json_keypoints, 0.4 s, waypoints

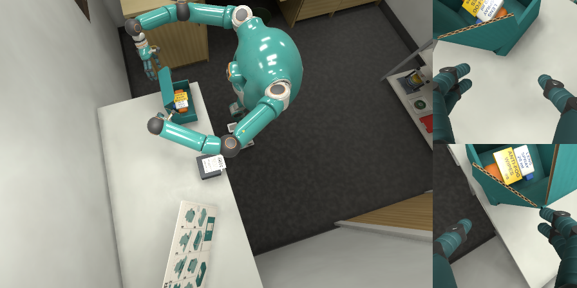R 548 -174 186, -11 40 -91, 40 86 33, 92, tips 0 -55 145, 12 54 147, -12 54 146. L 553 147 176, -10 -39 -91, -54 79 -28, 92, tips 0 55 146, 12 -54 147, -12 -54 146. Base. Camera 430 604 1145, -7 -28 -96, -96 29 -1
{"right": {"points": [560.8, -222.1, 295.7, 525.9, -222.2, 168.0, 570.2, -126.6, 204.6], "thumb": [0.0, -54.8, 145.2], "index": [11.5, 53.8, 146.5], "middle": [-11.5, 53.9, 146.5]}, "left": {"points": [564.9, 194.3, 285.6, 523.2, 191.4, 160.0, 583.5, 102.7, 191.8], "thumb": [0.0, 55.0, 145.9], "index": [11.5, -54.1, 146.7], "middle": [-11.5, -53.8, 146.4]}, "base": [0.0, 0.0, 0.000]}

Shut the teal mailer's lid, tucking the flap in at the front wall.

{"right": {"points": [554.6, -196.4, 312.7, 512.6, -192.4, 187.2, 567.7, -101.2, 221.6], "thumb": [0.0, -55.1, 145.2], "index": [11.5, 53.7, 146.4], "middle": [-11.5, 54.2, 146.4]}, "left": {"points": [562.6, 138.9, 310.8, 521.4, 135.4, 184.9, 572.0, 42.0, 221.0], "thumb": [0.0, 55.0, 145.8], "index": [11.5, -54.4, 146.7], "middle": [-11.5, -53.9, 146.3]}, "base": [0.0, 0.1, 0.000]}
